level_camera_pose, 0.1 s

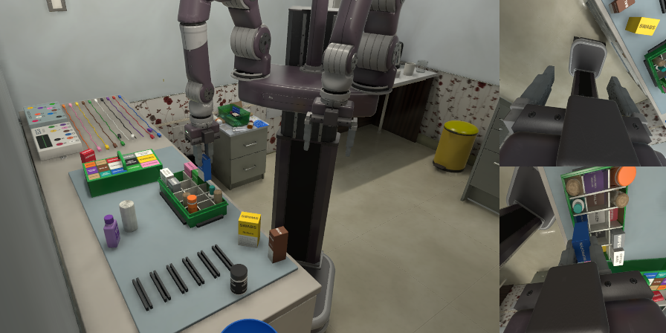R -132 552 980, 0 100 1, -83 1 -56, 26. L 208 420 824, 0 100 0, -96 0 28, 94. Base. Camera 718, 1 50 86, 100 -2 0
R467638495500600501417501444026 L552605456500600500404500528094 B500500500

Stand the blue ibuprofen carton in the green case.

R467643495500600501417500444024
